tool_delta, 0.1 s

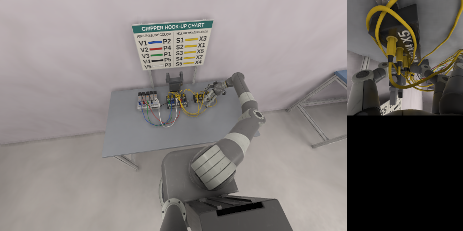R 270 850 735, -71 69 10, -17 -3 -98, 20, tips 0 -23 158, 30 123 159, 0 21 160, -30 122 159. Base. Camera 1763, 0 86 52, 100 0 0

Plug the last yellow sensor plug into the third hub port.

R497499501499506501501t500500500i500502498m500500500r500502498 B500500500
